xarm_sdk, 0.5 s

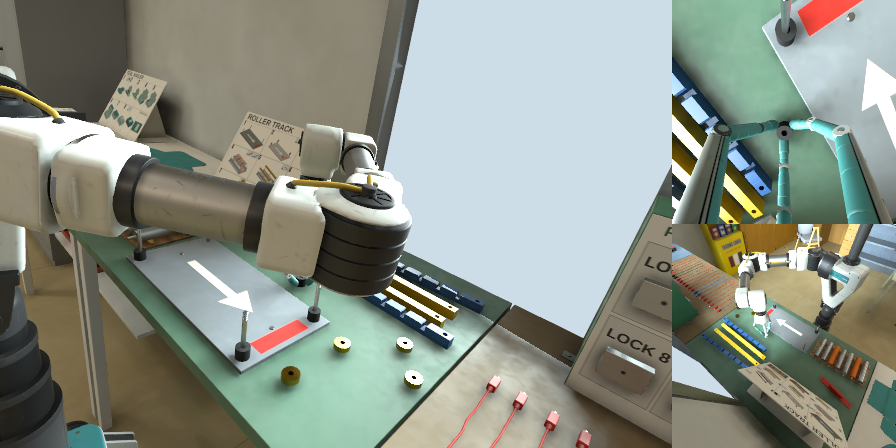R 519 -153 16, 0 0 -100, -61 79 0, 20, tips 0 -16 200, 14 8 200, -15 9 200. Base. Camera 78 -716 453, 62 68 -38, 77 -62 16
arm.set_servo_cartesian([518.8, -152.9, 16.2, -180.0, 0.1, -142.5])
arm.set_gripper_position(100)
arm.move_thumb(0.0, -15.6, 199.6)
arm.move_index(14.4, 8.1, 200.0)
arm.move_middle(-15.3, 9.1, 199.9)
base.move(0.0, 0.0, 0.0)

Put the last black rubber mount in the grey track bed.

arm.set_servo_cartesian([518.8, -152.8, 16.1, -179.9, 0.1, -142.5])
arm.set_gripper_position(15)
arm.move_thumb(0.0, -5.7, 195.3)
arm.move_index(-1.2, -0.3, 193.5)
arm.move_middle(0.2, -0.2, 193.4)
